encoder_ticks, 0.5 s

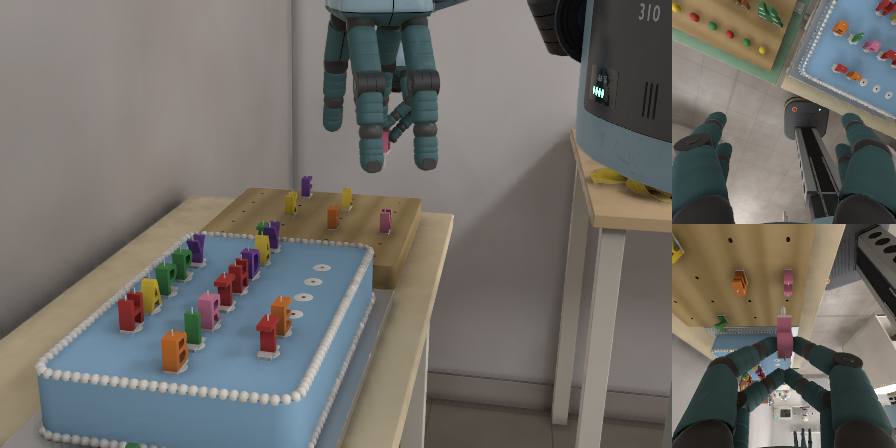R joints 61 130 -75 125 -42 65 6, 280 -395 1053, 23 53 -81, -92 40 0, 7, tips 19 -11 130, 19 13 131, -19 5 127, -19 -5 128. L joints 129 50 -109 99 -64 98 -43, 452 224 1185, 0 0 -100, 0 -100 0, 112, tips 19 66 131, 19 -66 131, -19 -66 131, -19 66 131. Torso joints 746. Base. Camera 603 815 1314, -19 -93 -31, -98 20 1
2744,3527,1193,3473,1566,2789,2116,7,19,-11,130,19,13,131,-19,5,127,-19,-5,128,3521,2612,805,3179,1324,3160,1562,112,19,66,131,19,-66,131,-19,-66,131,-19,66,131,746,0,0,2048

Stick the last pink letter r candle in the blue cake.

2654,3331,1370,3608,1417,2634,2482,0,19,10,118,19,-20,110,-19,-18,111,-19,20,111,3521,2613,806,3180,1324,3160,1563,112,19,66,131,19,-66,131,-19,-66,131,-19,66,131,746,0,0,2048
